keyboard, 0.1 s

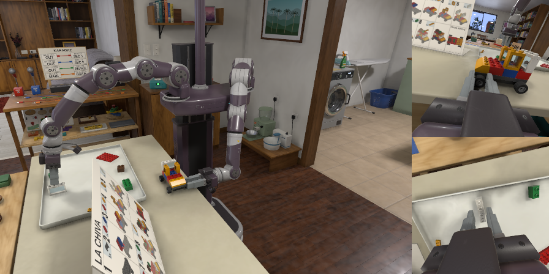R -607 590 894, -13 99 -7, -46 0 89, 29. L -73 639 943, -89 -1 -46, -46 1 89, 27. Base. Camera 662, 0 41 91, 100 -1 0

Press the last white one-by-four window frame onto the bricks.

R> f7 L> x27
